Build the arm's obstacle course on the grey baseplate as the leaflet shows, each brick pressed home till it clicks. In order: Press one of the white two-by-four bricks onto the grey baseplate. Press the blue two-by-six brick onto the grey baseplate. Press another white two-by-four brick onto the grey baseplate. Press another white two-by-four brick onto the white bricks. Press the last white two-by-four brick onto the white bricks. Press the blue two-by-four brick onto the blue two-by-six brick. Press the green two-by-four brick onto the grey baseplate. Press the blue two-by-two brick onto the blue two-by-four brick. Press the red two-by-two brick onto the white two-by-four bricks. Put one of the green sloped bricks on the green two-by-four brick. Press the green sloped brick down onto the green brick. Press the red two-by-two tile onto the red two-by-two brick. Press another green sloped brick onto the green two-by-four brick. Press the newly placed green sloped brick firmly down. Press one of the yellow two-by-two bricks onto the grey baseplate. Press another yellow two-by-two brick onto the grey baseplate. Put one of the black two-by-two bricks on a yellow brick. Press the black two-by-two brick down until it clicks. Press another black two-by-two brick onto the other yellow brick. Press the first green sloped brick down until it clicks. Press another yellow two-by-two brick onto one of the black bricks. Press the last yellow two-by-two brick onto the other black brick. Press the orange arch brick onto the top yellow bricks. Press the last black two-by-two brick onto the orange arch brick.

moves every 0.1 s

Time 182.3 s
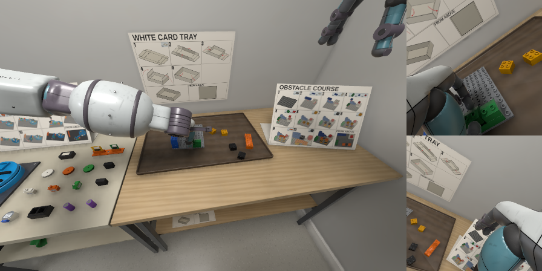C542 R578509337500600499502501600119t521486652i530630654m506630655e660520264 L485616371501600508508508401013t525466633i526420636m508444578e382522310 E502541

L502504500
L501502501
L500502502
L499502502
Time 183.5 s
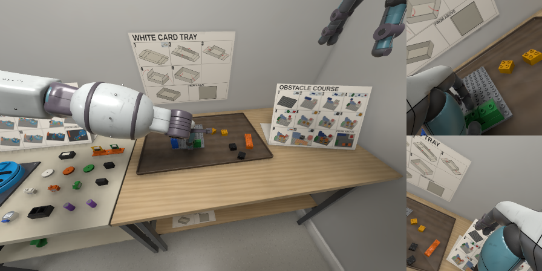C542 R578509337500600499502501600119t521486652i530630654m506630655e659520264 L486617371502600509508509401013t525466633i527420636m508444578e382523310 E502541

L501506501
L499509501
L499511501
L499512501
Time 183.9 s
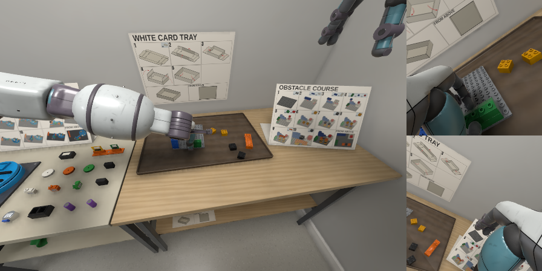C542 R578509337500600499502501600119t521486652i530630654m506630655e659521265 L486618371502600510508510401014t525466633i527420635m508444578e382524311 E502541

hold
Lt500491497i501511497
L500506500
L499502500e503495501
L499502500e501495500
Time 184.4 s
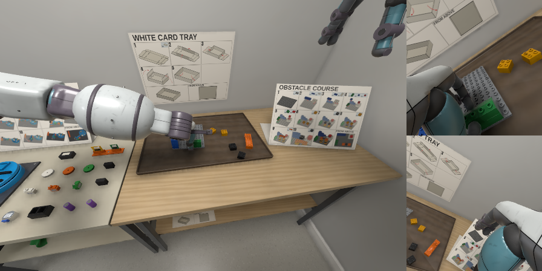C542 R578509337500600499502501600119t521486652i530630654m506630655e659520265 L486617371502599510508510401013t525466633i526420635m508444578e382523311 E502541

L499502500
hold
hold
L499501500t500493497i501508496
Lt500498499i500503499
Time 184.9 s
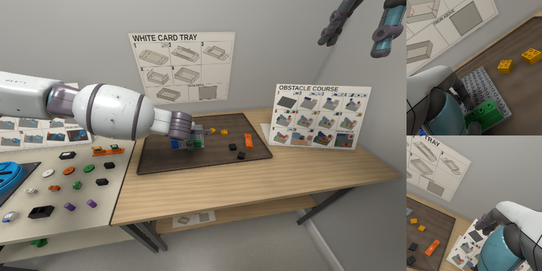C542 R578510337500600499502501600119t521486652i530630654m506630655e659521264 L486618371502599510508510401013t525466633i526420635m508444578e382524311 E502541

Lt500501500i500499500
hold
L500500500t500501500i500499500
Lt500502500i500499500
L500499500t500504501i500497500
L500497500t500507500i499492500m500501504
